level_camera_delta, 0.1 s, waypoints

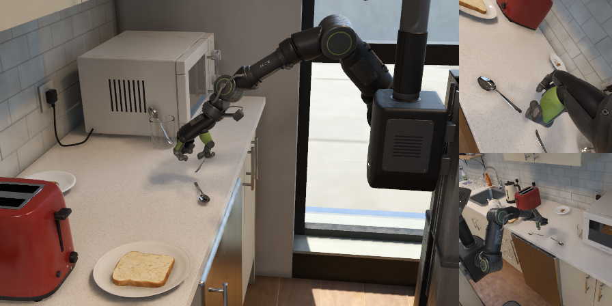R -107 604 1374, 0 100 0, -97 0 -26, 15, tips 19 30 97, 21 71 97, 6 50 71, -12 46 64, -26 44 58. Camera 683, -1 39 92, 100 1 0

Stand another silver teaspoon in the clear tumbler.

R508527487501499500500t500500500i500500500m500500500r500500500l499500500
